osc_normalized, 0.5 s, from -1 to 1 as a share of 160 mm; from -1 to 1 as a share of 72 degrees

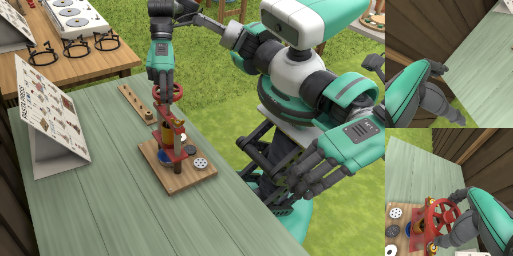R 509 -94 1090, 0 -1 -100, 49 87 -1, 83, tips 16 0 125, 23 98 125, 5 98 125, -10 43 56, -22 42 51. L 459 398 1185, 0 0 -100, -95 30 0, 96, tips 15 12 123, 21 -106 124, 4 -106 125, -13 -107 122, -28 -104 102. Base. Camera 836 561 1592, -40 -63 -67, -86 51 3

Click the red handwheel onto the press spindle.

[-0.001, 0.004, -0.057, -0.003, -0.004, 0.000, -0.41, -0.011, 0.001, -0.001, 0.000, 0.000, 0.000, 0.000, 0.000, 0.000, 0.000, 0.000, 0.000, 0.000, 0.000, 0.000, 0.000, 0.000, 0.000, 0.000, 0.000, 0.000, -1.00, 0.000, 0.000, 0.000, 0.000, 0.000, 0.000, 0.000, 0.000, 0.000, 0.000, 0.000, 0.000, 0.000, 0.000, 0.000, 0.000, 0.000, 0.000]
